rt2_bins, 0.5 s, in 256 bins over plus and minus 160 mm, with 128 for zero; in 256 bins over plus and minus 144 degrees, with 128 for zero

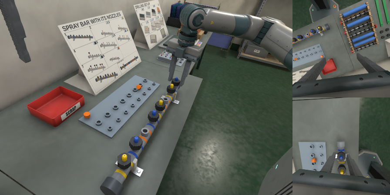R 503 -349 91, 1 0 -100, -100 -4 -1, 45. L 593 220 320, 0 0 -100, 0 100 0, 128. Base. Camera 243 244 470, 45 -65 -61, -77 -63 10

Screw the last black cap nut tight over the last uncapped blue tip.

0 128 128 128 128 128 148 165 128 128 128 128 128 128 0 128 128 128
